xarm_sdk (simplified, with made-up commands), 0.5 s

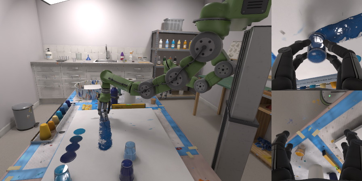R 359 -286 151, 0 0 -100, 0 100 0, 126, tips 18 -74 147, 18 74 147, -18 74 147, -18 -74 147. L 650 166 95, 7 5 -100, -33 94 3, 27, tips 19 21 146, 18 -21 146, -18 -26 146, -18 26 146. Base. Camera 46 882 559, 44 -85 -31, -88 -47 3
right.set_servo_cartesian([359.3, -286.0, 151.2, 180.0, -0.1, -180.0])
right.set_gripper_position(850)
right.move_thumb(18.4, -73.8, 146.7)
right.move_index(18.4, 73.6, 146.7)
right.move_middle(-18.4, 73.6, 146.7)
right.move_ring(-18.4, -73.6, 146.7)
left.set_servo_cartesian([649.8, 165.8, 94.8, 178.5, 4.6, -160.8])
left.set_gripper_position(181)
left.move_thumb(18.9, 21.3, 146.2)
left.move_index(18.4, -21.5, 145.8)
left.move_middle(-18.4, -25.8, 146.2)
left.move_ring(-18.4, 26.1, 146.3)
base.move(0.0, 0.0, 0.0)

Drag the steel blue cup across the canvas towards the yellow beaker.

right.set_servo_cartesian([359.3, -286.0, 151.2, 180.0, 0.0, -180.0])
left.set_servo_cartesian([665.8, 147.8, 95.6, 178.8, 4.9, -162.3])
left.set_gripper_position(79)
left.move_thumb(18.8, 13.8, 144.1)
left.move_index(18.4, -11.2, 142.6)
left.move_middle(-18.4, -12.9, 142.2)
left.move_ring(-18.4, 12.8, 142.8)
